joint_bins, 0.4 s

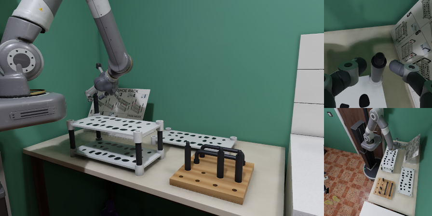R joints 3 22 2 136 52 66 -84, 412 211 252, -4 80 -60, 100 7 2, 35, tips 0 -30 176, 30 115 165, 0 28 178, -30 119 162. Torso joints 881. Camera -94 -797 410, 67 71 -20, 72 -69 -2

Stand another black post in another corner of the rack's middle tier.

144 120 118 129 108 143 129 60 128 128 128 128 130 126 128 128 128 128 131 125 128
